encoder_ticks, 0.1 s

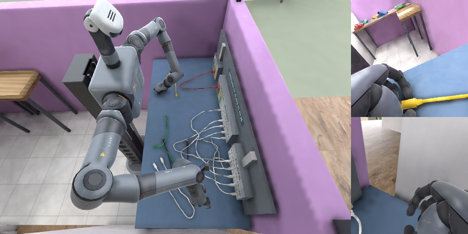R joints 91 111 -121 119 -135 55 -39, 444 -482 143, 40 11 -91, 9 -99 -8, 6, tips 17 31 108, 25 62 109, 6 44 75, -13 40 66. L joints 47 79 -99 115 -93 73 55, 183 302 -2, -2 22 -98, 99 11 0, 9, tips 18 -28 107, 25 -63 109, 6 -44 75, -13 -40 67. Torso joints 757. Base. Camera 334 -569 984, -3 53 -85, 100 -1 -4
3086,3309,671,3397,509,2675,1607,6,17,31,108,25,62,109,6,44,75,-13,40,66,2582,2948,919,3357,986,2878,2676,9,18,-28,107,25,-63,109,6,-44,75,-13,-40,67,757,0,0,2048

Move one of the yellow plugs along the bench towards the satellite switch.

3086,3309,671,3397,509,2676,1607,6,17,30,108,25,63,109,6,44,74,-13,40,66,2581,2947,918,3356,987,2878,2676,5,17,-30,107,24,-58,109,6,-44,75,-13,-40,67,756,0,0,2048
